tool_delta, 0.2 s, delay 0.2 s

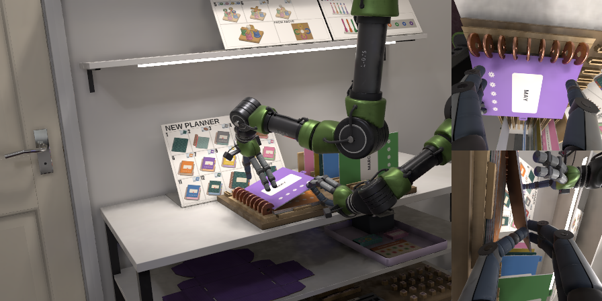R 226 425 1405, -62 -21 76, -12 -93 -35, 0, tips 0 -6 144, 12 7 146, -12 6 146. L 69 407 1461, 24 97 9, -39 1 92, 126, tips 0 75 145, 12 -74 147, -12 -74 146. Base. Camera 1295, -2 21 98, 100 8 0

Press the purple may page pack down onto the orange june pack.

R501487496519498511500t500523487i500476486m500474484 L489501527500500500500t500500500i500500500m500501500 B500500500
